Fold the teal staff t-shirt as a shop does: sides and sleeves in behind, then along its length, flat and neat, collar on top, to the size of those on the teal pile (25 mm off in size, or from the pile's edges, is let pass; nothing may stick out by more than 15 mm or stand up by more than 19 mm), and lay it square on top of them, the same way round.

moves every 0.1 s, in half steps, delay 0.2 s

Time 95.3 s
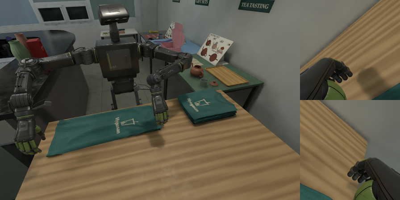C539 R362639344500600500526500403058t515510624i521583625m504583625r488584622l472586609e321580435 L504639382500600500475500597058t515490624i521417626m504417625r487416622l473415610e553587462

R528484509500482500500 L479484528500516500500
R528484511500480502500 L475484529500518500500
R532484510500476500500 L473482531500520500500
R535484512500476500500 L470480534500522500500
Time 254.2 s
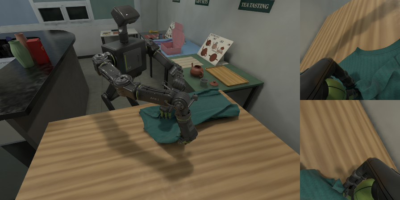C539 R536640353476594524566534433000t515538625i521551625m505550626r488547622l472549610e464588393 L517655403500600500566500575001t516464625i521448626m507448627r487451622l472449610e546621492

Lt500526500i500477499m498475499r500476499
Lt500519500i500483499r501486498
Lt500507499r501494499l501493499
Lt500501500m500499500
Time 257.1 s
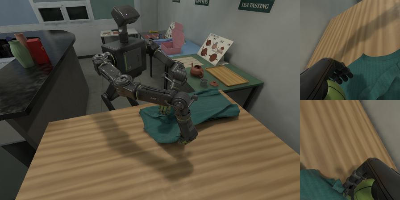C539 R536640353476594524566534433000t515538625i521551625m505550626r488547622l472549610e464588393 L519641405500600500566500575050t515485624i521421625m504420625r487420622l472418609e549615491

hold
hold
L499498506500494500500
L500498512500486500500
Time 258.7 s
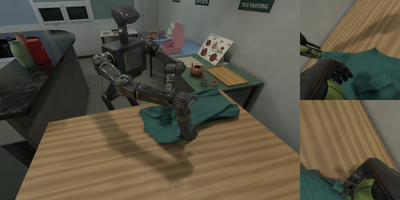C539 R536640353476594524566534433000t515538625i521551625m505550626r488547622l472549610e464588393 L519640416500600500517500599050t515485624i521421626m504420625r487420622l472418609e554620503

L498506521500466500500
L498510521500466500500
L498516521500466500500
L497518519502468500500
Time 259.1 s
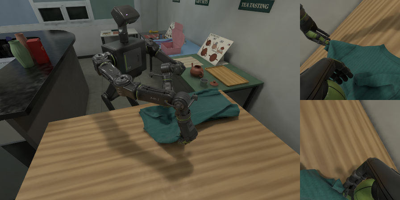C539 R536640353476594524566534433000t515538625i521551625m505550626r488547622l472549610e464588393 L519642420500600499491501600050t515485624i521421625m504420625r487420622l472418609e553623505

L497518517502470500500
L499518514500474500500
L499518514500478500500
L498520513500482498500
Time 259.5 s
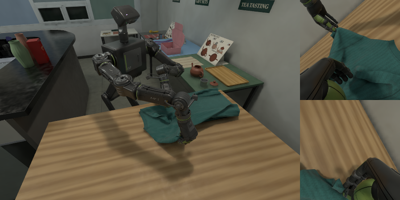C539 R536640353476594524566534433000t515538625i521551625m505550626r488547622l472549610e464588393 L519646423499600500468500595050t515485624i521421625m504420625r487420622l472418609e551627506

L497520509500486498500
L499520508500488500500
L499520508500488500500
L499522506500490500500
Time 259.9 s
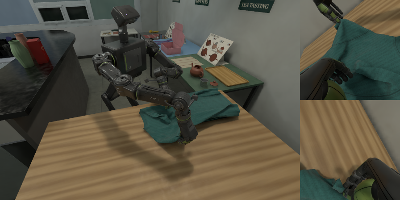C539 R536640353476594524566534433000t515538625i521551625m505550626r488547622l472549610e464588393 L519651425500600500457500590050t515485624i521421625m504420625r487420622l472418609e549630507

L497522507500494500500
L499520504500494500500
L501518504
L499516504500498500500
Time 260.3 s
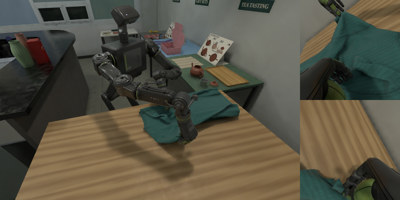C539 R536640353476594524566534433000t515538625i521551625m505550626r488547622l472549610e464588393 L519656426500600500451500587050t515485624i521421625m504420625r487420622l472418609e548633508

hold
L500500502
hold
hold
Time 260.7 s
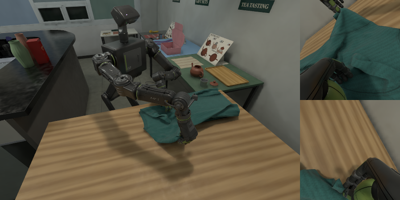C539 R536640353476594524566534433000t515538625i521551625m505550626r488547622l472549610e464588393 L518658426500600500451500587050t515485624i521421626m504420625r487420622l472418609e547634509

L498506502
L498516502
L500526502
L500530500e499506508
L498526502
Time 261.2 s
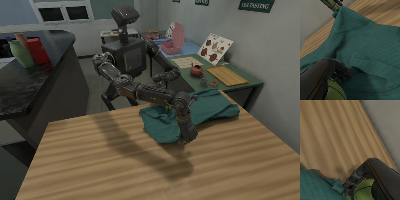C539 R536640353476594524566534433000t515538625i521551625m505550626r488547622l472549610e464588393 L519662426500600500451500587050t515485624i521421626m504420625r487420622l472418609e547635510

L498516502
L498508502
hold
hold
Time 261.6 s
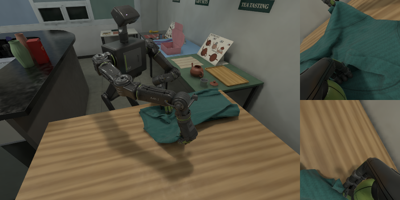C539 R536640353476594524566534433000t515538625i521551625m505550626r488547622l472549610e464588393 L518666426500600500451500587050t515485624i521421625m504420625r487420622l472418609e546636511

hold
L499500504t500495500i500505500m500505500r500505500l500505500
L497500507
L495500507i500505500m500505500r500505500l501505500
L497500507t500496500i500506500m500505500r500506500l501505500
L497500507m500505500r500506500l500505500
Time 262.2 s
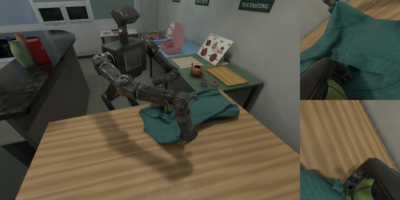C539 R536640353476594524566534433000t515538625i521551625m505550626r488547622l472549610e464588393 L518666427500600500451500587042t515482624i521425626m504425625r487425622l472423609e546637512

L497500507t500497500i500506500m500505500r500506500l500505500
L495500507t500496500i500506500m500505500r500506500l500505500
L496500509t500496500i500506500m500505500r500506500l500505500
L496500509t500496500i500507499m500505500r500506500l500505500
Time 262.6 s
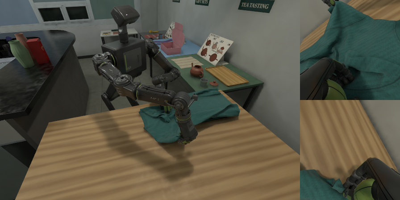C539 R536640353476594524566534433000t515538625i521551625m505550626r488547622l472549610e464588393 L518666428500600500451500587033t515478624i521431626m504431625r487432622l473430609e546637512

L497500507t500496500i500507499m500505500r500506500l500505500
L497500507t500496500i500506500m500505500r500506500l500505500
L497500509t500496500i500505500m500505500r500506499l500505500
L496500509t500496500i500505500m500505500r500507499l500505500
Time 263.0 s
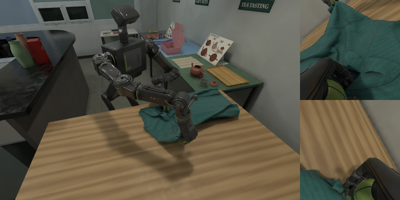C539 R536640353476594524566534433000t515538625i521551625m505550626r488547622l472549610e464588393 L517666429500600500451500587021t515474624i521438625m504437625r487440622l472436609e546637513

L495500507t500495500i500506500m500505500r500506500l500505500
L497500507t500495500i500506500m500506500r500505500l500505500
L497500507t500495500i500507499m500506500r500506500l500506500
L496500509t500494500i500508499m500506500r500506499l500506500
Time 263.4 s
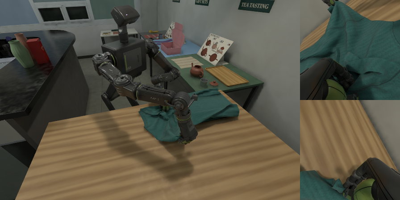C539 R536640353476594524566534433000t515538625i521551625m505550626r488547622l472549610e464588393 L516666430500600500451500587012t515470625i521442626m504442626r487446622l472442609e546637513

Lt500494500i500507499m500506499r500505499l500506500
L497500505t500493499i500507498m500507499l501505500
Lt501495499i500506498m500505499
Lt502483494i499510496m501505497
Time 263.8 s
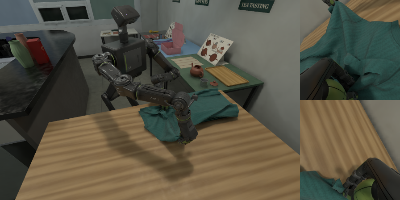C539 R536640353476594524566534433000t515538625i521551625m505550626r488547622l472549610e464588393 L516666431500600500451500587005t514468625i521448626m504448626r487452622l472450610e546638514

Lt503470488i498516493m501508495
Lt505462482i497521490m501511494
hold
hold
hold
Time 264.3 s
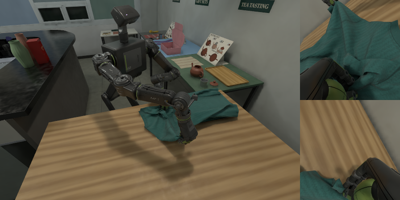C539 R536640353476594524566534433000t515538625i521551625m505550626r488547622l472549610e464588393 L516666431500600500451500587002t514465625i522448626m502449626r487452622l473451609e546638514

Li497522490
hold
L499498504t505463483
L499490504
L498482502t505463482m503511494
L498474502
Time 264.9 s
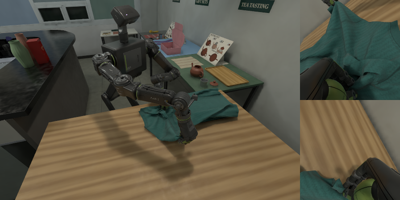C539 R536640353476594524566534433000t515538625i521551625m505550626r488547622l472549610e464588393 L516666431500600500451500587001t514465625i522448626m502449626r487452622l473451609e546638514

L498470502
L498468502
L498468502
L497468505
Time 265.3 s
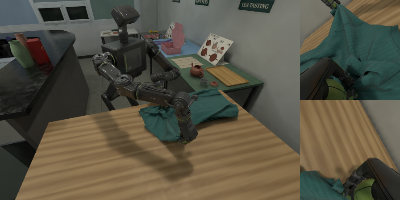C539 R536640353476594524566534433000t515538625i521551625m505550626r488547622l472549610e464588393 L516661431500600500451500587001t515465625i522448626m507449626r487452621l473451609e547636512

L497472505
L497476505
L499480504e507488493
L498488502
